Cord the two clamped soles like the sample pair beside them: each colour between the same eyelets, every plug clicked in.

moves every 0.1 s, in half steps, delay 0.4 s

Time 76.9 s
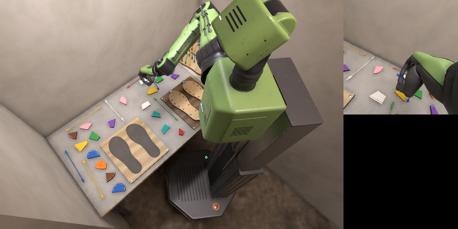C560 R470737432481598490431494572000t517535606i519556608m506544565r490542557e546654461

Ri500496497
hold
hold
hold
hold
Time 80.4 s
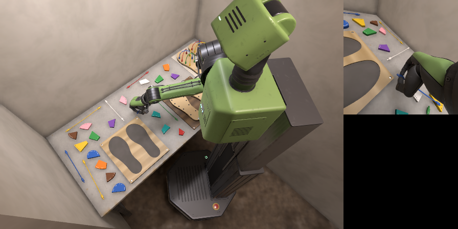C560 R459770402501600491410504543000t517535606i519556608m506544565r490542557e554710409

R500504500t501502499i501497498
Rt500501500i500499500
R500500500500500500500t500499500i500501500
Rt500498500i500502500
Rt500497500i500503500
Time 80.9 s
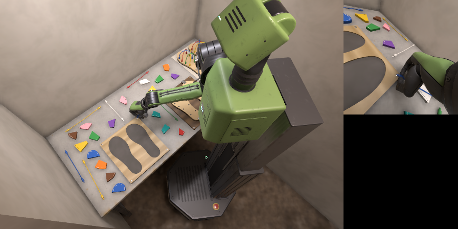C560 R459775400501599489409506542000t517535606i519556607m506544565r490542557e553711407

Rt500495501i499504499
Rt500497500i499505500m500500501r500500501
Rt500499500m500499505r500499505
Rt500501499m500500506
Rm500500506r500499505
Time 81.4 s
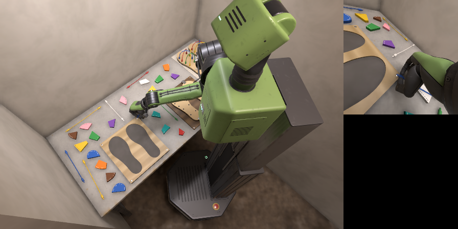C560 R459775400501599489409506542004t518532607i519558608m506544565r490542557e553711407

Rm500500505r500499504
hold
Rr500500502
Rr500500501
R500494500
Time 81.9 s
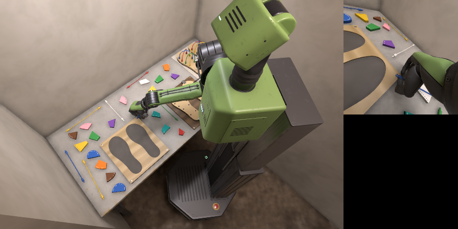C560 R459775401501599489409506542007t518531606i518563608m506544571r490541563e553711407

R500486500
R500476500m500500501
R500472500502500501500
R501478498
R501486498
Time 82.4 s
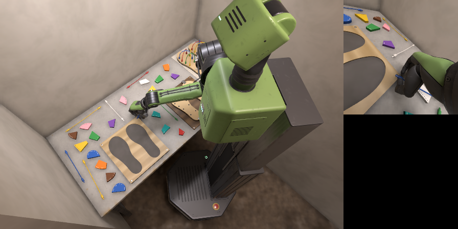C560 R459774401501599490409505542007t518531606i518563608m506543574r490540566e553711408

R501492498
R500496500
hold
hold
hold
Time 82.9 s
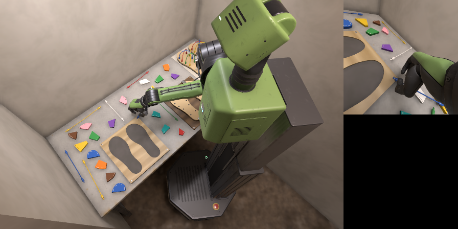C560 R459769400500600490409504542007t518531606i518563608m507543574r490540566e553710409

Rt500497504i499505506
Rt500486514i497517515
Rt501470518i497533517
Rt499465513i499536509
Rt499472504
Rt497485499i501510498
Rt498493498
hold
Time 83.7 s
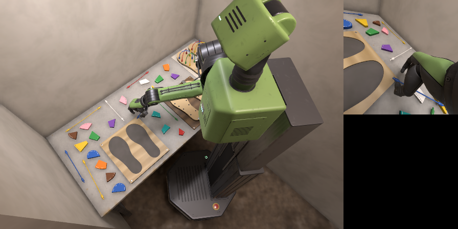C560 R459769401501600491409504542030t518518620i515581623m506543574r490540566e553710409

Rt500506501i500496501
R500496504498502504500t500516501i500489501
R498492510498502508500i500488501
R497488516497502512500t500512500i500487500
R495486520496504514500t500511500i500487500
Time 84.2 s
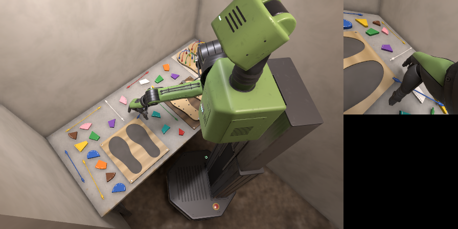C560 R459769401501600491409504542071t515488623i515605624m506543574r490540566e553710409

R495484524495504515500t500514500i500487500
R492480527494502517500t500513500i500487500
R489476533493502519500t500511500i500488500
R488476536493502519500t500509500i500488500
R485476537494500517500t500508500i500488500
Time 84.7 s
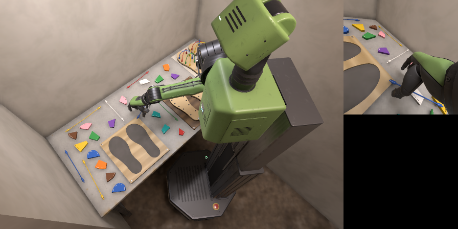C560 R458766404491599488411498545040t515509625i515585625m506543574r490540566e556707415

R482476534492500516500t500508500i500495500
R483478527493500515500t500503500i500495500
R483482523493500510500i500499500
R484486517496500509500t500503499i500494499m500500499r500500499
R486490511497500507500t500502500i500499500m499500500r500500501
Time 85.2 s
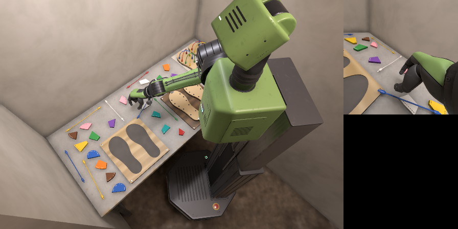C560 R454760413475595483412485546015t515525625i515567625m507543574r490540566e558699428

R488492508497500505500t500504499i500496499m500500499r500500499
R490494507498500504500t500501500i500502500m500500501r500500501
R494498504
hold
hold
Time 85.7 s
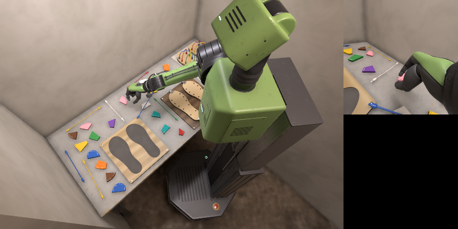C560 R450756417467592478414480547009t515529624i516562625m506543574r490540566e556696433

Rm500500499
hold
B492500500
B478500500
B462500500
B450500500
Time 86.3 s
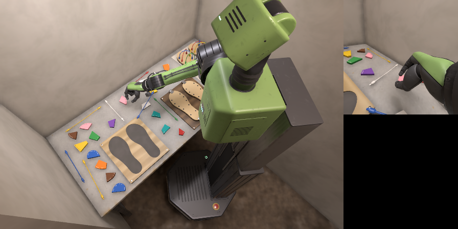C560 R449755418466591478414479547008t515530624i516564625m506544574r490540566e556696433

B444500500
B442500500
B446500500
B455500500
B468500500
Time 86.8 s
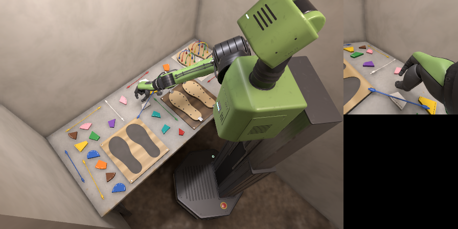C560 R469755420466591478414479547008t515530624i516564625m506544574r490540566e576696435

B482500500
B495500504
B501500516
B501500532
R499500497 B500500547
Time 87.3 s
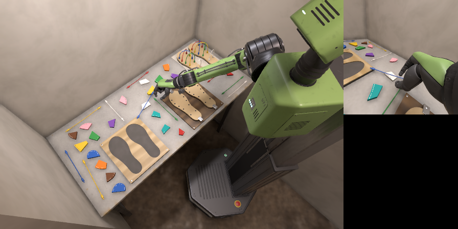C560 R491755423465591477414479547008t515530624i516564625m506544574r490540566e597696437

B500500559
R502498496 B500500567
R497500497 B500500572
B500500572
B500500568
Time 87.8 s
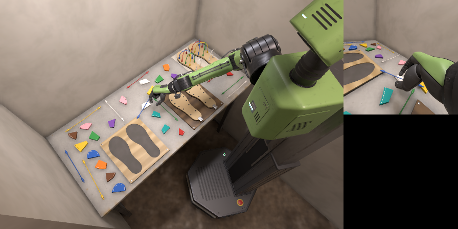C560 R481755407469591473409479536008t515530624i516564625m506544574r490540566e585696435

B500500561
B500500551
B500500537
R501500503 B500500522
hold
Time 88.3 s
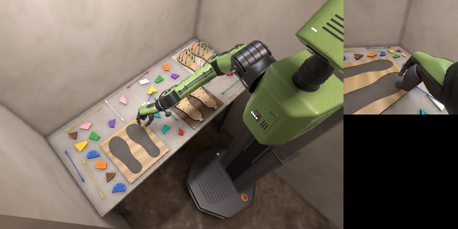C560 R468755373477591466403479511008t515530624i516564625m506544574r490540566e562696427

R501500503
hold
hold
hold
R493506515494506499500
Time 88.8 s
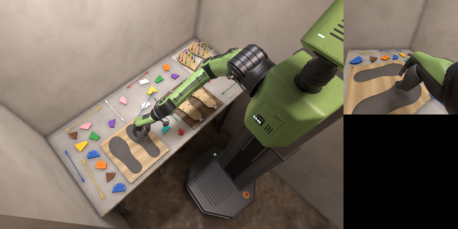C560 R466755363479591465402479504008t515530624i516564625m506544574r490540566e556696424

R488512536486510496500
R484518563479516493500
R481520584473518492500
R481520597472520489500
R483518603472520489500
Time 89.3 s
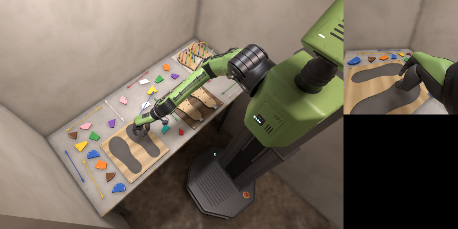C560 R465756367479590461402481509008t515530624i516564625m506544574r490540566e555694426

R487516604470520488500
R494516603470520488500
R502522591474520490500
R509526575477518492500
R511524547485514495500
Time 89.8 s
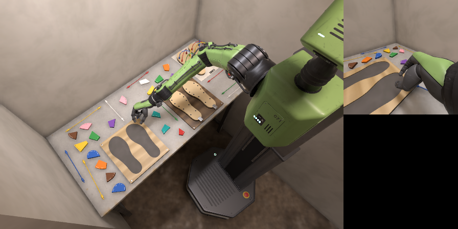C560 R461761391479579443404496529008t515530624i516564625m506544574r490540566e550683435

R511520525490508498500
R508514510496504500500
R505508504498502499500
R502504501
R500502500
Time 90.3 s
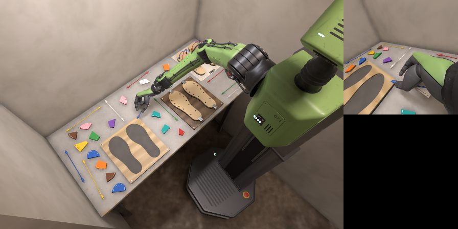C560 R463766408476569432409508541008t515530624i516564625m506544574r490540566e550683435

hold
hold
R496504494508498502500t500501500i500499500
R491510487515496505500t500503499i500498499r500500499
R489518482517496506500t500501500i500499500r500500499
R491522481515498507500t500502500i500499500
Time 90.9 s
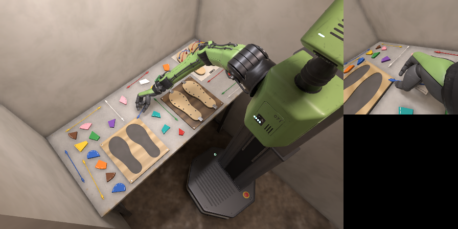C560 R463768409475569432410509542008t515530624i516564625m506544574r490540566e550684434

R493518486t500506499i500495499m500500497r500500498
R495512491504500502500t501509498i501492498r500500497
R498506495502500501500t499500500i500501500m500500501r500500501
R499504497t499495501i499504501
Ri499505502
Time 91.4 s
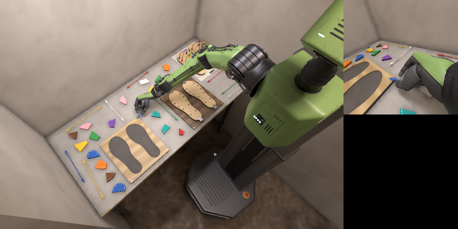C560 R461772405474575439408500540006t515532624i516562625m506543574r490540565e551689430

hold
R500500500500500500500t500503501i500498501
Rt500505500i500495500
Ri500494500
Rt500505500i501494500
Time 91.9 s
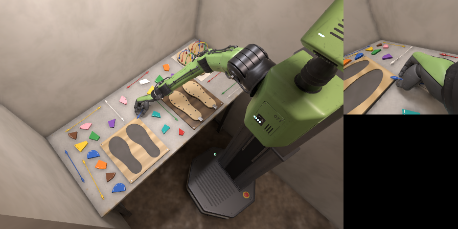C560 R461773404473575440409499540006t515532624i515562625m507543574r490540566e551690429

Rt500504500i501494500
Rt500504500i501494499
Rt500505500i501493499
Rt500506500i500498500
Rt500505499i500495499
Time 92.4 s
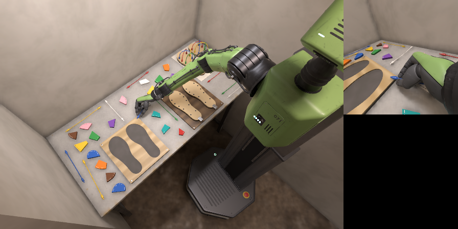C560 R461773404473575440409499540000t515538624i516556626m507543574r490540566e551690429

Rt501509497i502490497m500500498r500500498
Rt501508497m500500497r500500497
Rm500500497
Rm500500497r500500497
Rm500500497
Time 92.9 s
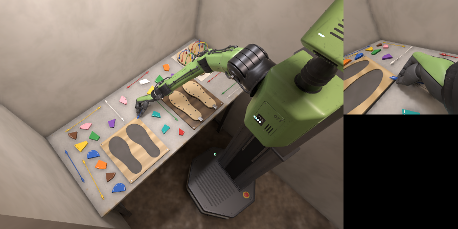C560 R461773404473575440409499540000t515539626i516555626m507543574r490540566e551690429

Rt500508498i501492498r500501498
Rt500505498i500495498m499500500r500501500
Rt499499499i499502499m500500503r500500503
Rt499495499i498507500m500500505r500499505
Rt500495499i499510500
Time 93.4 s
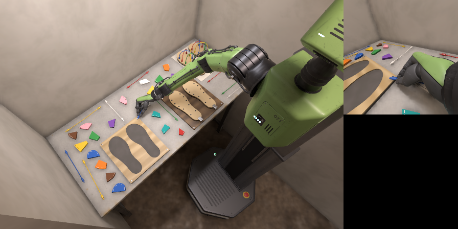C560 R461773404473575440409499540000t516539625i517554626m507544569r490540562e551690429

Rt500496499i499511498
Rt500498500i499506498m500500501
Ri500502500
Ri500500501
Rt500501500
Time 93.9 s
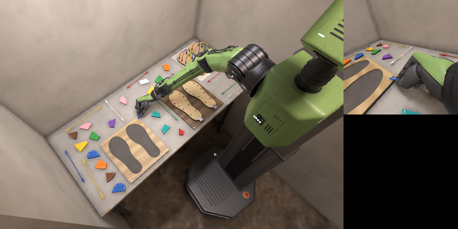C560 R461773404473575440409499540002t515533624i516558627m506543574r490540566e551690429

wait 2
R499500497
R500500496t500505500i500496500
R500498496i500495500
Rt500505500i500495500
Rt500505500i501495500
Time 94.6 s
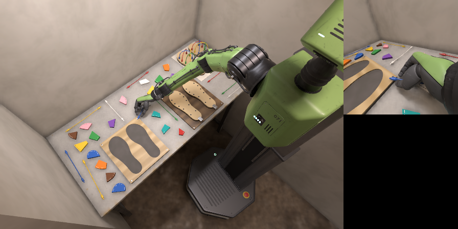C560 R461773404473575440409499540004t515533625i516561625m506543574r490540566e551690429

R500500500t500505500i501495500
Rt500505500i501494500
Rt500505499
Rt500509497i501491497m500500498r500500498
Rm500500497r500500497
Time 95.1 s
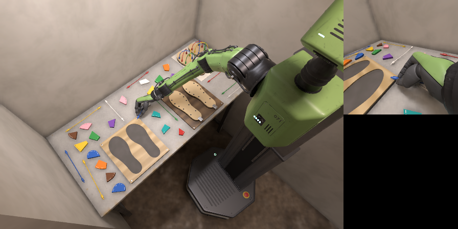C560 R460773404473575440409499540000t515538625i516556626m506543574r490540566e551690429

Rt500510497m500500497
Rm500500497r500500497
Rm500500497
Rt500511497m500500497r500501498
Rr500501498
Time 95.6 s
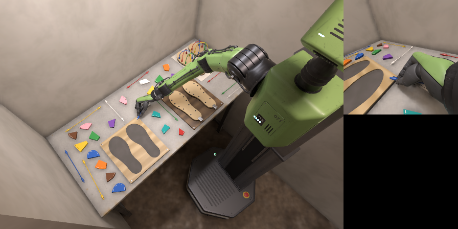C560 R460773404473575440409499540000t515538626i516552626m506544572r490540564e551690429

Ri501493498m500500498
Rt500511497
Rt500507498i500497499m500500501r500500501
Rt500500499i500503500m500500505r500499504
Rt500495499i499507500m500500506r500499506
Rt500495499i499509500m500500505
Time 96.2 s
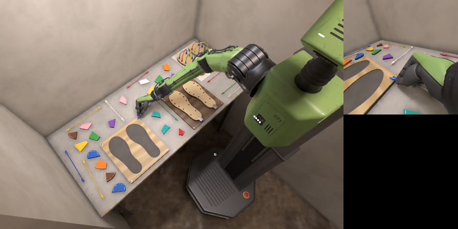C560 R460773404473575440409499540000t515538626i516553626m506544567r490541560e551690429

Rt500495499i499511499
Rt500498499i500506498
Rt500499500i500502499
hold
hold
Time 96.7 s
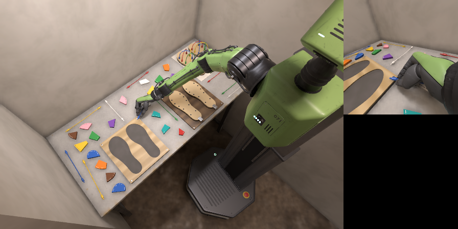C560 R460773404473575440409499540003t515533625i516559626m506543574r490540566e551690429

R499500497
R500500496t500505500i500497500
R500498496t500506500i500496500
Rt500506500
Rt500505500i500496500
R500500500t500505500i501496501
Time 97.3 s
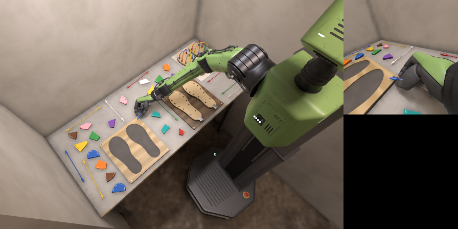C560 R460773403473575440409499541004t515533625i516561625m506543574r490540566e551691429

Rt500505500
Ri500498499
Rt500509497i501492497m500500499r500500499
Rm500500497r500500497
hold
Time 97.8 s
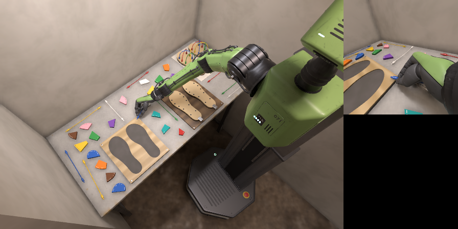C560 R460773403473575440409499540000t515540625i516556627m506543574r490540566e551690429

Rm500500497r500500497
Rm500500497r500500497
Ri501492498m500500497
Rm500500497r500501498
Rt500509498
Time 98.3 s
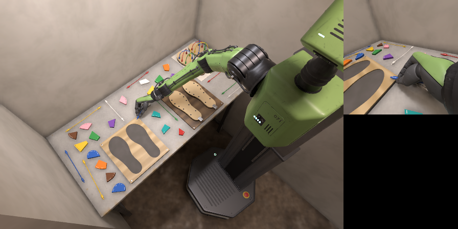C560 R460773403473575440409499540000t515540625i516556626m506544571r490540563e551690429

Ri501492497r500501499
R500498500r500501499
R500492500m500500499
R498482504499498497500t501508497
R497460512500498496500
R498440519500496491500
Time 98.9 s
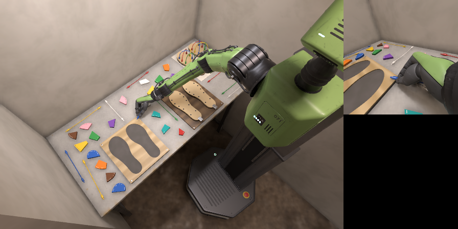C560 R460773403473575440409499540000t515541625i516556626m506544567r490541560e551690429

R501420518498492486500
R503414512495488482500t501510497i502490497r500500499
R501430512490482484500m500501499
R501450518483478490500
R501456527479476493500
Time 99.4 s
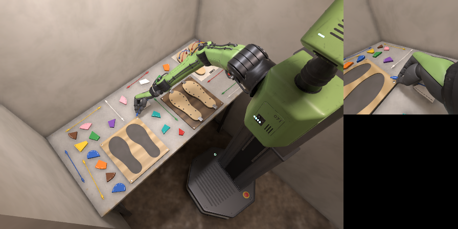C560 R460763406478576439408503538000t515541625i516556626m507544566r490542559e547676439

R504454530478476494500
R507452528482474496500
R510456522489474499500m500499501
R506472511502474510500
R503490503513474519500
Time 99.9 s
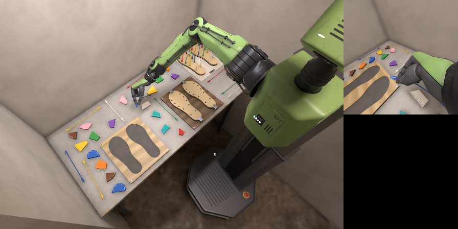C560 R461746411498569428403518519000t515541625i516556626m507545566r490542559e536658444

R501498498518474524500
R501498498518474524500
R501500498516474523500
R500500500518476524500
R501502498518476524500
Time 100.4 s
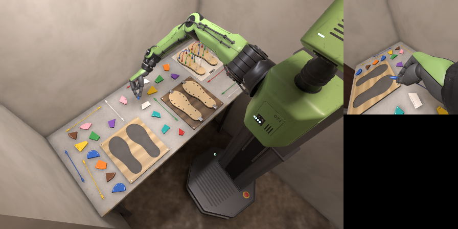C560 R463739415511570429401511496000t515541625i516556626m507544566r490542559e533655444

R501500498516474523500
R503500499516474523500
R502500501519474522500
R502502501519474522500
R503502499516474523500
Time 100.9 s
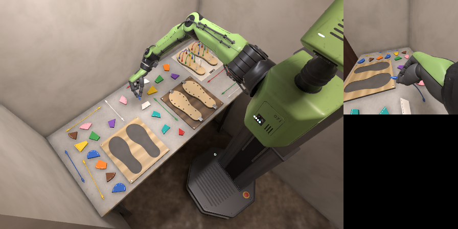C560 R463740415509582444404492473000t515541625i516556626m507544566r490542559e533654444

R503502499516474523500
R502502501516474523500
R502502501516474523500
R502502501516474523500
R503502499516474523500
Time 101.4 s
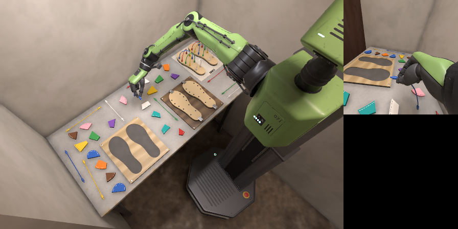C560 R463741416503591459417479448000t515541625i516556626m507544566r490542559e532653444

R503502499516474523500
R502504501516474523500
R504504502516474523500
R504504502516474523500
R504504502516474523500
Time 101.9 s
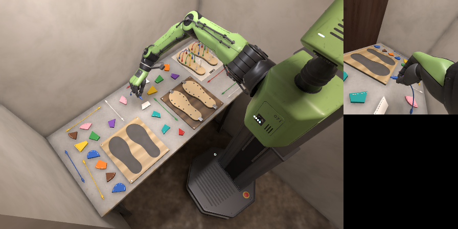C560 R463742416491596472437473427000t515541625i516556626m507544566r490542558e531652444

R504504502516474523500
R503504503516474523500
R501504503516474523500
R502504501516474523500
R504504502516474523500
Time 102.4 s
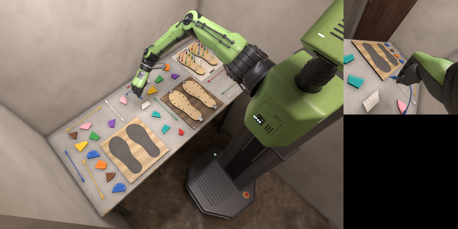C560 R463743417475595483463474411000t515541625i516556626m507544566r490542558e531652444

R503506503516474523500
R503506503516474523500
R503504503516474523500
R503504503518474524500
R503504503518476524500
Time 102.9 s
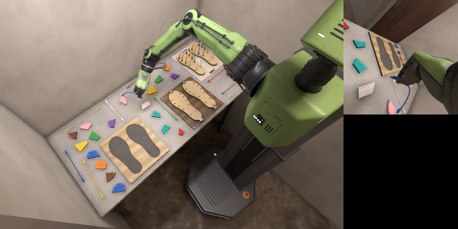C560 R463744418459590488490483402000t515541625i516556626m507544566r490542559e531651444

R503504503516476523500
R503506503516476523500
R503506503515478520500
R502504501510482516500i501490497
R502502501507488510500
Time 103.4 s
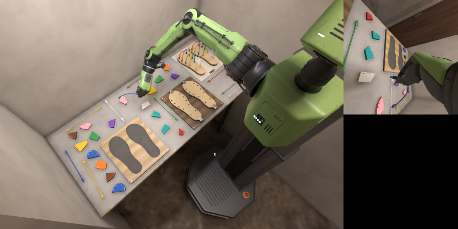C560 R463745420442581490516499401000t515541625i516556626m507544566r490542559e531650444

R502500501505494504500
R500500500
R498500499502498501500
Rt500508497i501492497m500500499
R500500500500500500500t500508498i501493498m500501500r500500501
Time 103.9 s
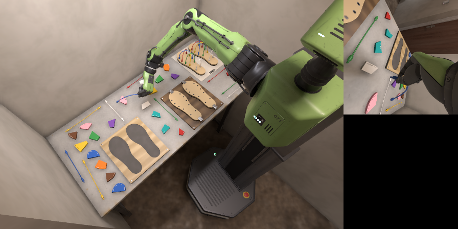C560 R463746420433573488530512405000t515541625i516556626m507544566r490542559e531650444

Rm500500501
hold
B494500500
B482500500
B471500500
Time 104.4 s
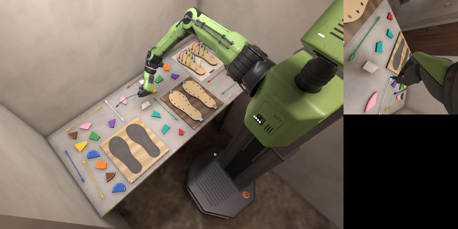C560 R463746420432573488531514406000t515541625i516556626m507544566r490542559e531650444

B470500500
R507498503499500502500r500499501 B481500500
hold
hold
R488502492
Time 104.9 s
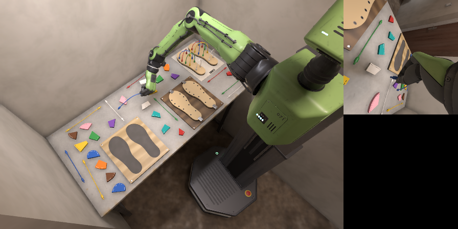C560 R470746424433573488531513406000t515541625i516556626m507544567r490542559e539650450

hold
hold
hold
hold
hold
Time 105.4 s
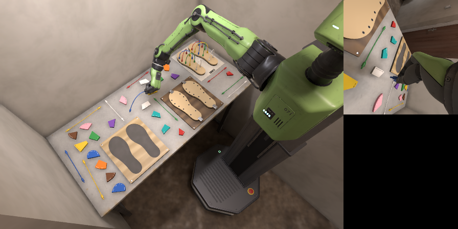C560 R472746425432573488531514406000t515541625i516556626m507544567r490541560e541650450

hold
hold
hold
hold
hold
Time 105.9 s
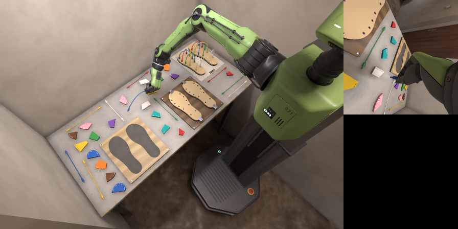C560 R472746426432573488531513406000t515541625i516556626m507544567r490541560e541650450

hold
hold
hold
R508502502499496502500
R517504501499492502500
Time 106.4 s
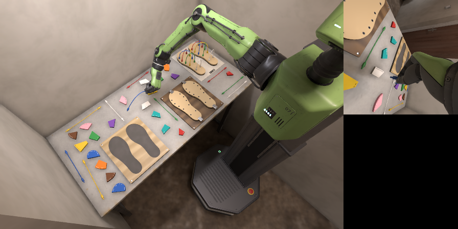C560 R472746426432573488531513406000t515541625i516556626m507544567r490541560e541650450

R536506503497486503500
R553508505493478506500
R572510507492472507500
R584508508491468509500
R591504509491468509500
